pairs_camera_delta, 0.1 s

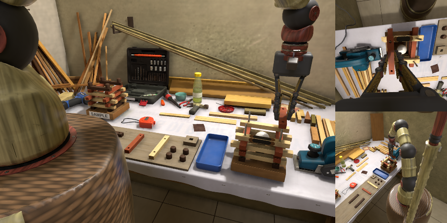R 349 3 723, 4 92 40, -92 -13 38, 19. Base. Camera 503, -3 -92 -40

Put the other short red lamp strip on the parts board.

position x=-21 y=-12 z=+2 rotation rx=-0.1 ry=-0.1 rz=+0.2 grip=-19 | base forward=+0 left=+0 turn_left=+0.0
